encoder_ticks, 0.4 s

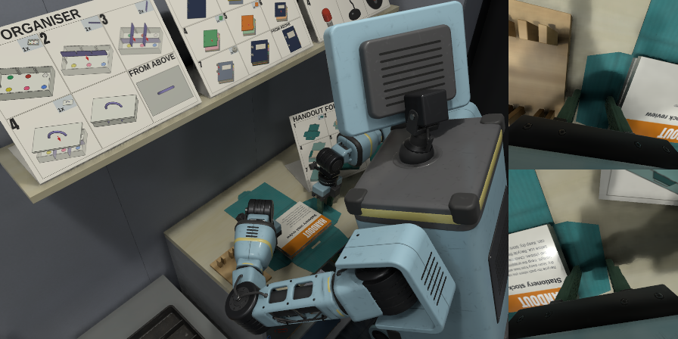R joints 73 54 -78 120 63 -82 78, 380 -229 15, 1 5 -100, -23 -97 -5, 46. L joints 75 21 -72 95 59 -93 52, 452 64 14, -1 -4 -100, -26 -97 4, 46. Torso joints 455. Base. Camera -24 754 1063, 45 -63 -63, -84 -54 -6
2884,2664,1161,3417,2762,1114,2938,46,2896,2288,1226,3129,2714,985,2643,46,455,0,0,2048

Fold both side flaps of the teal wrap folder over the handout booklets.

2885,2679,1170,3428,2773,1118,2931,45,2898,2299,1235,3139,2725,984,2637,45,455,0,0,2048
